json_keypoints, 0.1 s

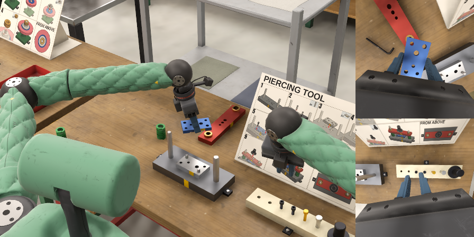R 639 -202 181, 31 3 -95, 8 -100 0, 23. L 802 179 96, 16 -18 -97, -77 -64 -1, 56. Camera -406 -551 1149, 67 45 -59, 52 -85 -4
{"right": {"points": [601.1, -204.7, 295.1, 636.8, -180.4, 181.2, 640.3, -222.8, 181.2]}, "left": {"points": [783.1, 200.1, 212.9, 772.8, 154.7, 96.0, 831.1, 203.1, 96.6]}}

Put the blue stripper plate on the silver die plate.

{"right": {"points": [601.4, -204.8, 294.9, 637.1, -180.3, 180.9, 640.6, -222.8, 180.9]}, "left": {"points": [754.8, 177.4, 217.5, 736.6, 138.7, 100.9, 795.2, 163.7, 100.9]}}
